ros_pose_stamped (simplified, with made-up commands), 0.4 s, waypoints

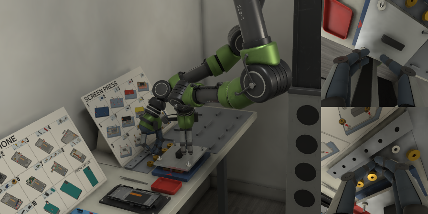R 473 29 827, 0 0 -100, -49 -87 0, 0, tips 0 -7 145, 12 8 146, -12 7 147. L 291 87 893, 0 0 -100, 36 -93 0, 23, tips 0 21 145, 12 -20 147, -12 -19 146. Base. Camera -354 1346 1599, 47 -80 -36, -87 -48 -8
right_pose: {position: {x: 0.4730, y: 0.0290, z: 0.8266}, orientation: {x: -0.967, y: 0.254, z: -0.001, w: 0.002}}
right_gripper: {position: 0.0000}
right_thumb: {thumb_x: 0.0000, thumb_y: -0.0068, thumb_z: 0.1453}
right_index: {index_x: 0.0115, index_y: 0.0085, index_z: 0.1462}
right_middle: {middle_x: -0.0115, middle_y: 0.0067, middle_z: 0.1470}
left_pose: {position: {x: 0.2909, y: 0.0870, z: 0.8935}, orientation: {x: -0.983, y: -0.182, z: -0.001, w: 0.002}}
left_gripper: {position: 0.0232}
left_thumb: {thumb_x: 0.0000, thumb_y: 0.0207, thumb_z: 0.1454}
left_index: {index_x: 0.0115, index_y: -0.0197, index_z: 0.1466}
left_middle: {middle_x: -0.0115, middle_y: -0.0194, middle_z: 0.1462}
base: {forward: 0.0000, left: 0.0000, turn_left: 0.000}

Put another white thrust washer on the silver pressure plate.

right_pose: {position: {x: 0.4439, y: 0.0173, z: 0.8798}, orientation: {x: -0.967, y: 0.254, z: -0.001, w: 0.002}}
right_thumb: {thumb_x: 0.0000, thumb_y: -0.0003, thumb_z: 0.1427}
right_index: {index_x: 0.0115, index_y: 0.0050, index_z: 0.1446}
right_middle: {middle_x: -0.0115, middle_y: 0.0002, middle_z: 0.1445}
left_pose: {position: {x: 0.2906, y: 0.0870, z: 0.8936}, orientation: {x: -0.983, y: -0.182, z: -0.001, w: 0.002}}
left_gripper: {position: 0.0233}
left_thumb: {thumb_x: 0.0000, thumb_y: 0.0206, thumb_z: 0.1453}
left_index: {index_x: 0.0115, index_y: -0.0198, index_z: 0.1465}
left_middle: {middle_x: -0.0115, middle_y: -0.0195, middle_z: 0.1461}
base: {forward: -0.0002, left: 0.0000, turn_left: 0.000}
